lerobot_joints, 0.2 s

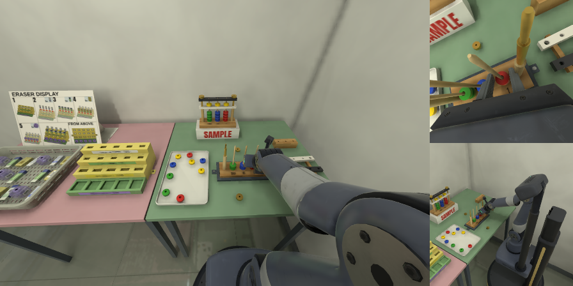R joints 5 0 120 -5 20 8, 448 -37 57, 64 -8 -76, -14 -99 -1, 35. Torso joints 304. Base. Camera 25 151 539, 76 -3 -65, -3 -100 0
{"j1.pos": 4.5, "j2.pos": 0.0, "j3.pos": 120.2, "j4.pos": -5.2, "j5.pos": 19.7, "j6.pos": 7.8, "grip.pos": 31, "t1.pos": 304.0, "forward.pos": 0.0, "left.pos": 0.0, "turn_left.pos": 0.0}

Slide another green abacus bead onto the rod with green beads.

{"j1.pos": 4.5, "j2.pos": -0.7, "j3.pos": 120.6, "j4.pos": -5.2, "j5.pos": 20.0, "j6.pos": 7.7, "grip.pos": 31, "t1.pos": 304.0, "forward.pos": 0.1, "left.pos": -0.1, "turn_left.pos": 0.0}
